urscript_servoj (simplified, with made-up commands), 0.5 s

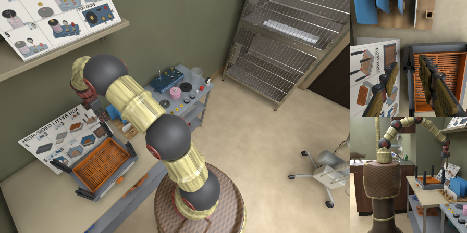R joints 1 34 27 70 1 49 -94, 718 -2 266, 1 2 -100, -100 -3 -1, 41. Torso joints 344. Base. Camera 27 138 1075, 37 -44 -82, -76 -65 1
servoj([0.0121, 0.5880, 0.4651, 1.2298, 0.0240, 0.8465, -1.6323])
rq_move(177)
set_torso([0.344])
set_base([0.000, 0.000, 0.0000])

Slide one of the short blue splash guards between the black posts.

servoj([0.1737, 0.6392, 0.4380, 1.1697, 0.0163, 0.8844, -1.7484])
rq_move(215)
set_base([0.000, 0.000, 0.0002])
